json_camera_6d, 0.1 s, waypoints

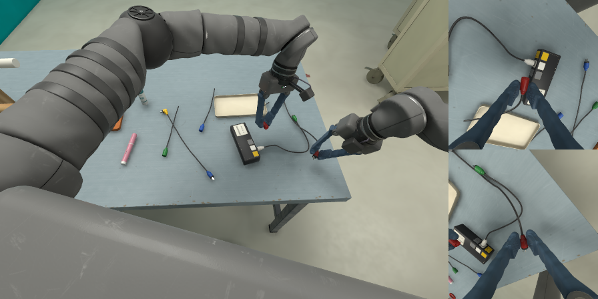R 285 7 628, -29 31 91, 80 60 5, 12. L 126 -90 668, -16 67 72, -88 23 -41, 13. Camera 612, 0 -53 -85
{"right": {"position": [0.285, 0.007, 0.628], "rotation": [0.527, -0.739, 0.420, 0.800, 0.599, 0.049], "gripper": 0.012}, "left": {"position": [0.126, -0.090, 0.668], "rotation": [0.443, 0.702, -0.558, -0.882, 0.230, -0.411], "gripper": 0.013}}

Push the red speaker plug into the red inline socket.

{"right": {"position": [0.271, -0.002, 0.624], "rotation": [0.716, -0.560, 0.417, 0.594, 0.802, 0.058], "gripper": 0.000}, "left": {"position": [0.112, -0.082, 0.647], "rotation": [0.736, 0.553, -0.390, -0.646, 0.403, -0.648], "gripper": 0.000}}
